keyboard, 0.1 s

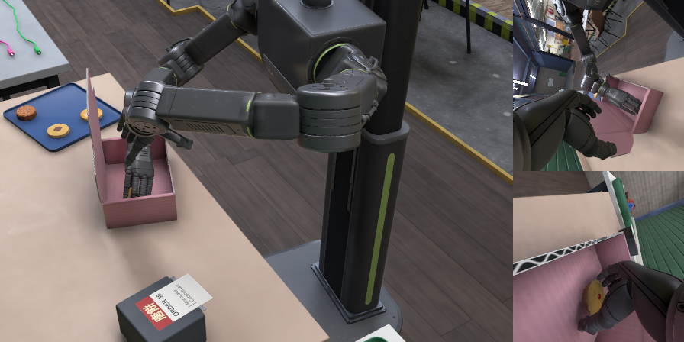R -269 969 1135, -39 90 -18, 41 0 -91, 67, tips 13 0 104, 19 83 104, 3 78 105, -10 78 102, -23 76 91. L -231 751 1008, -47 88 2, -4 0 -100, 53, tips 13 -7 105, 18 -72 106, 3 -72 105, -10 -73 102, -24 -74 92. Base. Camera 986, 0 62 78, 100 0 0

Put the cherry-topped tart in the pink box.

R> r15 x2 index 0 -2 1 little 0 1 -1
